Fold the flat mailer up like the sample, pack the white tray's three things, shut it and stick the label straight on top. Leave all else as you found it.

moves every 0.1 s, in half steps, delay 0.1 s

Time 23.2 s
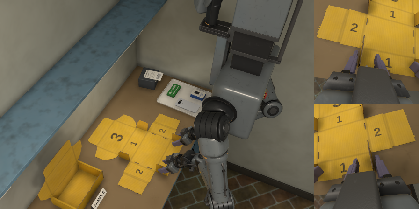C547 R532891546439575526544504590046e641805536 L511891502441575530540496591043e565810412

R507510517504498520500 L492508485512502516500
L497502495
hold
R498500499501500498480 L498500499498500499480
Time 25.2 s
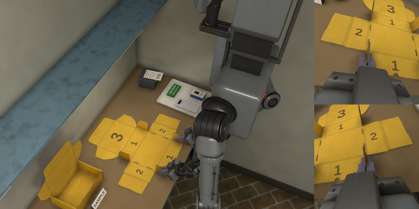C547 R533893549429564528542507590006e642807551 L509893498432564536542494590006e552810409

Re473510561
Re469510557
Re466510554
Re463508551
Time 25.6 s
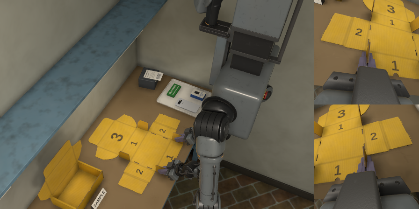C547 R533893550429564528542507590006e636810565 L509893498432564536542494590006e552810409

Re462504547 L500500500501500498500
R495498503494500486500 L497498503492500485500
R491496503490500472500 L494496505484500472500
R489496503488500465500e487500523 L492494506481500467500
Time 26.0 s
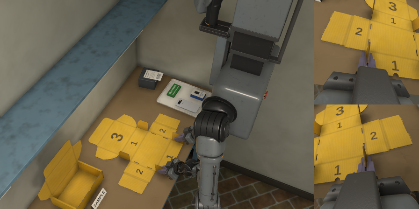C547 R532892550434571526543506590006e630810575 L508892498437571533542494591007e551809409

R489496503486500464500 L492496506481500467500
R489496503486500464500 L492496506481502467500
R489498503486500464500 L492496506481502467500
R487498502486498464500 L489498507481502467500
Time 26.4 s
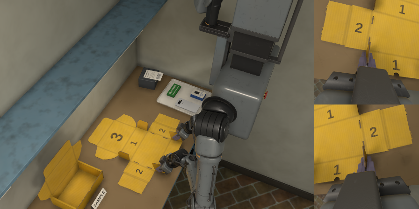C547 R530891550456588518544503590006e627810579 L507891500457588522541498591007e547809408

R486500504487498462500 L489498507482502465500
R486500504487500462500 L489500507482500465500
R488502505484500464500 L490500505482500465500
R490504505484500466500 L492502506482500465500
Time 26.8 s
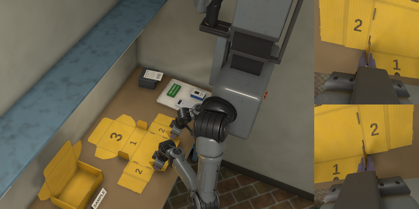C547 R528890552481598509542500591006e623813572 L504890501481598508542500591007e550812415

R492506504484502466500 L492504504484498464500
R492508504484502466500 L492508504484498464500
R492510504484502466500 L492510504484498466500
R492514504484502466500 L492512504484500466500
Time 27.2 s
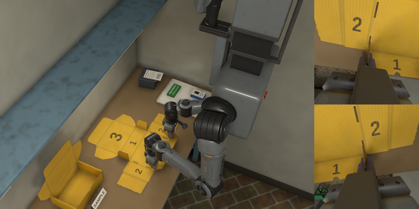C547 R525890553508600496542500591006e612817554 L502890502508600496542500591007e558817436

R494516505484502466500 L495514503484500466500
R495518503485500466500 L495516503483498467500
R496520501485500468500 L497518501485498468500
R497522501485500468500 L497518501485498468500
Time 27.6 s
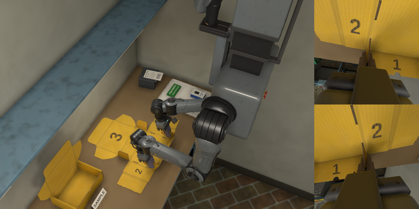C547 R523890554535592484542500591006e593816548 L499890503535592483543501590007e549817455

R500522500486502471500 L500520500486498471500
R505520497491502482500 L504518499493498483500
R510516495497500495500
hold
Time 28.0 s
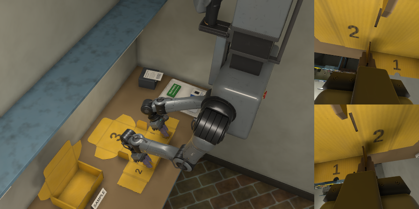C547 R521891555551583476543500590006e576813551 L497891504552582476542500591007e537814466

hold
R512514495500502500512 L512512495499500502512
hold
R513514493500500500500
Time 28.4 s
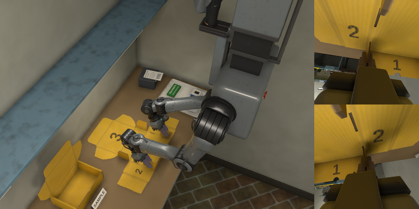C547 R521891555551583476543500590010e576813551 L497891504551582476543500590007e537814465

hold
R503504499
hold
R491500503501500503518 L490500505501500503518
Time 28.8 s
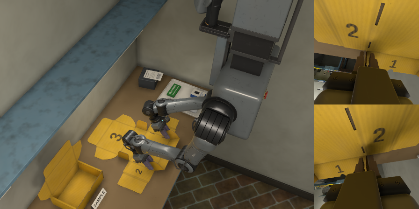C547 R522893554551583476542500591018e577813551 L499892503551583476542501591019e538814465

R466494516503500509500 L464496516503500509500
R435488532506500514500 L432490529508498515500
R415486543509500519500 L413486538511498518500
R413490542509500519500 L413490538511500518500
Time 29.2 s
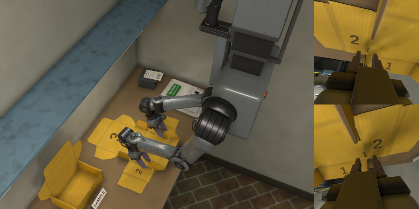C547 R510891560542588480542500591036e570811554 L486890509543588481542500591037e531812467

R419500538504500520500 L420500536512500516500
R417508539502500520500 L417508537514498515500
R417514539500500519500 L417514539514498515500
R420516536500500519500 L421518538515500513500
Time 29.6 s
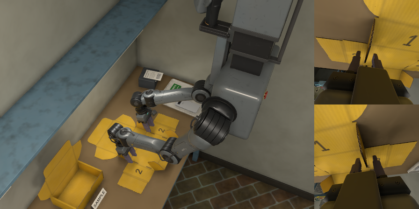C547 R494892568531593482542503591036e561806559 L470891516534593488541496591037e521808471

R442514526500500513500 L443514528
R464510516500500506464 L466508516503500503464
R485506508499500502500 L485506508
hold
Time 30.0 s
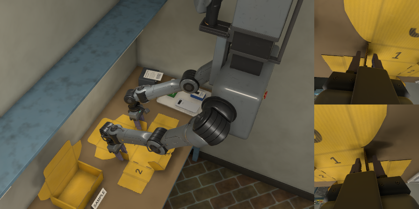C547 R482894573523595482542507591036e546795566 L459894521529595493542494591037e508799477

hold
L501500498
hold
hold
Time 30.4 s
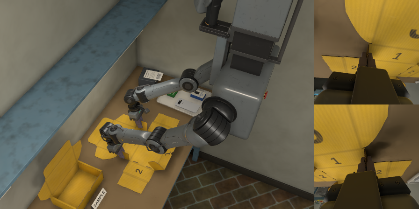C547 R482894573523595482542507591006e545794567 L459894521529595494542493591007e507798478

hold
R500500500502500501500 L500500500499500502500
R502498501508502509500 L501498498501500511500
R504496499514502517500 L503494497504500520500
R512496495515500519500 L513496493505500525500
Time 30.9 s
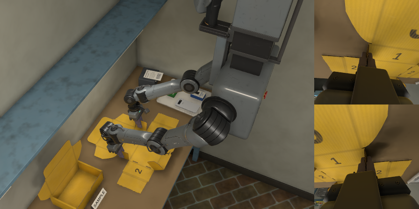C547 R482894573521597484542506591006e549798565 L458893522525597494542495591007e510800476

R508492496518502522500 L508494496506498529500
R507490498524504531500e598550495 L505490497509498538500
R512490495528504536500 L510488495511498545500e560540410
R516492495530504539500 L517490493510496547500
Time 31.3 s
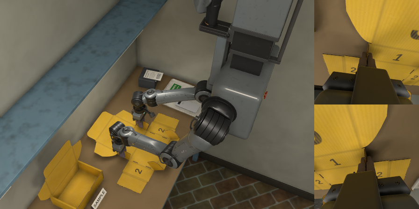C547 R484891572499600500542500591006e574812562 L460891521499600500542500591007e527813460

R513492492529506541500 L514490494510494547500
R513492493529506541500 L514490496512496548500
R515494492527504542500 L514494494515496547500
R515496492522502543500 L517496493518498543500
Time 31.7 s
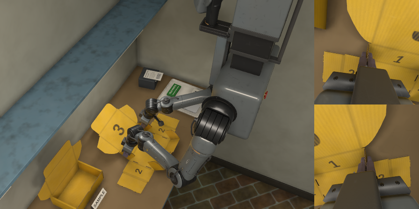C547 R486889570474595520546494589006e588815569 L463889520468595506538506592007e530815444

R517498493520500542500 L517496493520500544500
R517500493520500544500 L517498493520502544500
R517502493520500544500 L517500493520502542500
R517504493520500542500 L517502493518502541500
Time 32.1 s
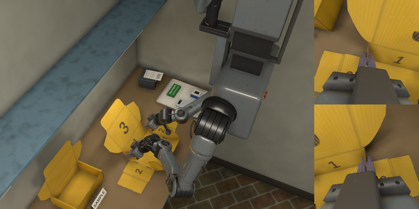C547 R490888568446577534549495587006e597814577 L467888518439577518534505594007e528813431

R514504494516500534512 L514502494514500536500
R509504499509500519500 L507502498507500519500
R502502501503500505500
L497500501
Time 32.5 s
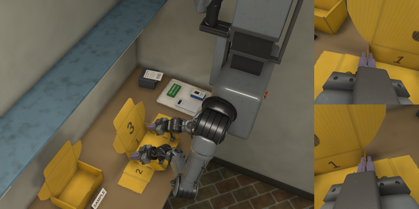C547 R493888567429557542549498587006e599815574 L470888517422557526534503594007e532815432

R497502501
hold
L500500500500500500500
hold
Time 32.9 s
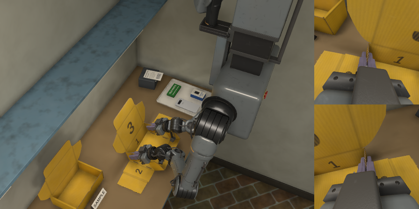C547 R493888567430557542549497587012e599815574 L470888517422557526534503594007e532815432

hold
hold
R500504500495500490500
R504510499480496469500
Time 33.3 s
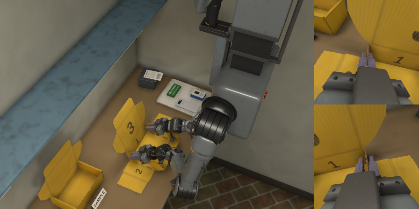C547 R493888567430558541549497587018e599815574 L470888517422558526534503594006e532815432

R508510496468494448500
R511508497465498439500
R511506493465500437500
R513504493467500437500
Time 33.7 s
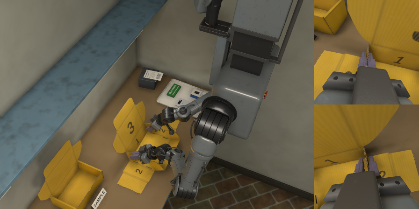C547 R495891566458588524547498588018e600814578 L470888517422558526534503594006e532815432

R514502494471500445500
R513502493479500460500
R508502494486500477482
R504500499495500490500
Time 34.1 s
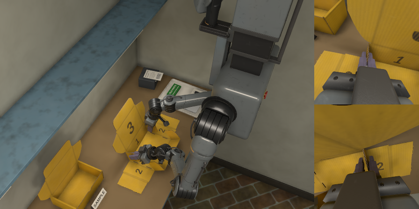C547 R497891565492599506546498589018e591816563 L470888517423558526534503594006e532815432

hold
hold
hold
hold
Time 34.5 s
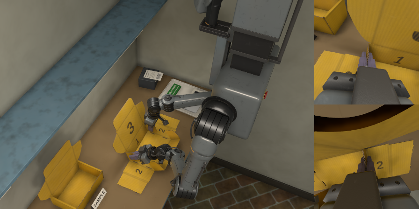C547 R497891565494600505546498589006e589816562 L470888517422558526534503594007e532815432

hold
hold
L500500500499500502514
hold
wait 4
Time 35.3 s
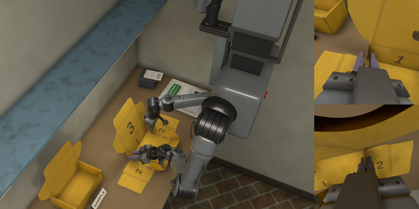C547 R497891565495600505546498589006e589816562 L470888517422557526534504594021e532815432

R500502500501500503500 L504490499498504493538
R500506500504500508500 L521464494489514474500
R503508499507500513500 L534444485479522460500
R505512497510500522500 L544446480469536465500e463470424
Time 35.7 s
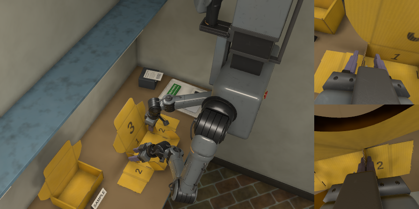C547 R498891565491599506547499589006e590816562 L473883516432568527541504591056e530813426

R508516496514500529500 L551462478462548475500
R510520495516500530500 L550476474459554485500
R510522495513500527500 L548484473457556491500
R509518497507498517500 L546488473458558493500
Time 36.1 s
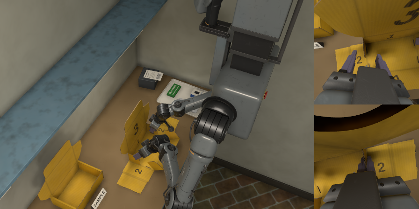C547 R498893564469594517547500588006e599816571 L483875511454585525571519568059e524807412

L546490473461558492500
L546492473463560492500
L543494478469562492500
L538496480471564491500
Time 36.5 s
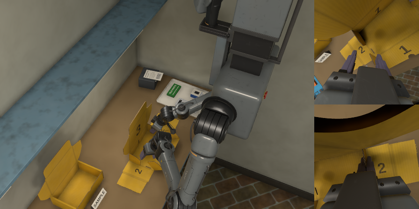C547 R499894564464591519547500588006e602815575 L494872505470594516595528516059e530807409

L538502480474564490500
L538516480474564490500
L536530480476562490500
L514530490485540495500
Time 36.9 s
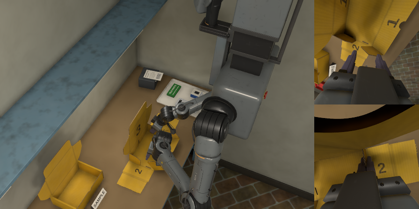C547 R499894564464591519547500588006e602815575 L502875501483598509591519464059e543812416

L491522503
L478510510499500497500
L477502512497500495500
L474500515497500495500
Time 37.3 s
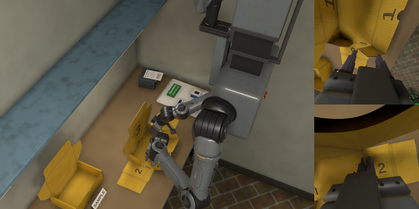C547 R499894564464591519547500588006e602815575 L499878502485599507589516458059e542813419

L467502517497498495500
L466508516496498492500
L466512515496498492500
L471516514496498492500
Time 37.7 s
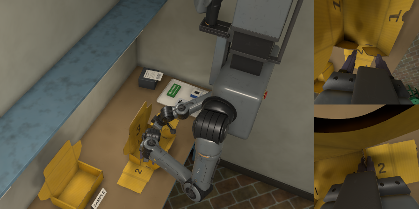C547 R499894564464591519547500588006e602815575 L491878506492600504590509458058e546817436

L471520514495500494500
L474524511496500492500
L479524506495498490500
L489518503
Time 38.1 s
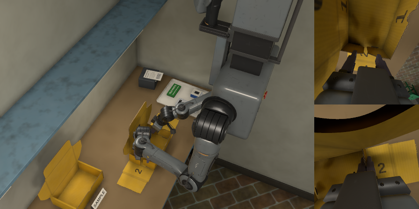C547 R499894564464591519547500588006e602815575 L485881509498600501591503458058e542817443

L498512499498500499500
hold
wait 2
R505512497499500497514
hold
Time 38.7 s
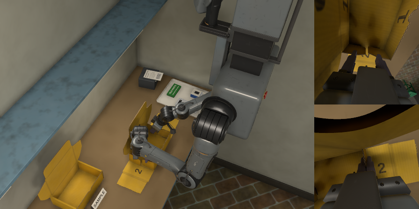C547 R499894564464591519547500588006e602815575 L484882510500600500591500458058e540817447

hold
hold
hold
hold
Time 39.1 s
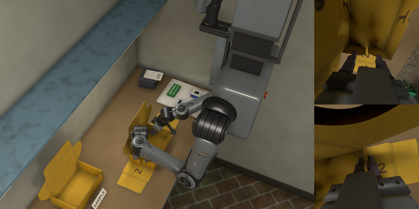C547 R499895564464592518547500588020e602815574 L484882510500600500591500458059e540817447

R504476501
R507426504497496501500
R516406516494486506480
R532432533489472513500e585492495
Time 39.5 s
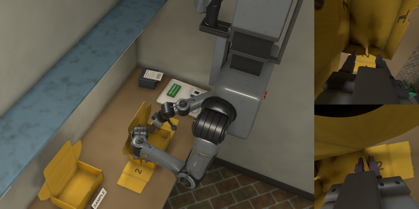C547 R500884565463591516544502590020e605815575 L484882509499600500591500458059e540817447

R548462548484460518500e593488485
R560486563483458516500e570486497
R567506573483460507500e540484527
R563532579488478484500e492490546
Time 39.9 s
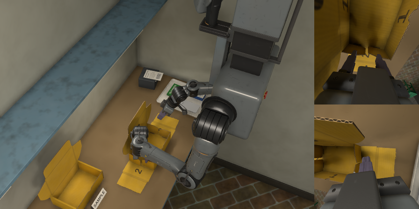C547 R510877577451587494517516597000e623812575 L484882509499600500591501458059e540817447

R557556587499502456500
R544568587509518438500
R540570586513524431500
R528554559512520449500
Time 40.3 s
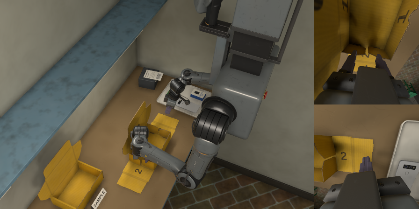C547 R522889596483598496524508597000e613812583 L484882510499600500591501458059e540817447

R512536521505510476500
R506528500
R501524496501500498500
R499520496
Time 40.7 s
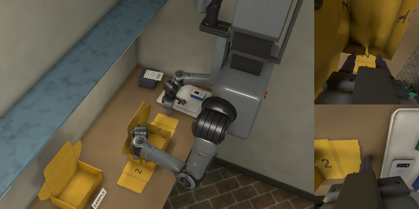C547 R524897601500600499531501595000e601812585 L484882510499600500591501458059e540817447

R498516493
R497508491
R496504486
R495502484503502509500
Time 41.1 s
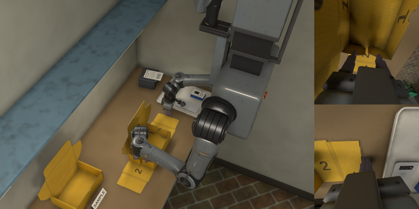C547 R524899600500600500531500595000e600812586 L484882510499600500591501457058e540817447

R497496484506506521500
R502492488507508523500
R501490490508506521500
R499490491506506521500
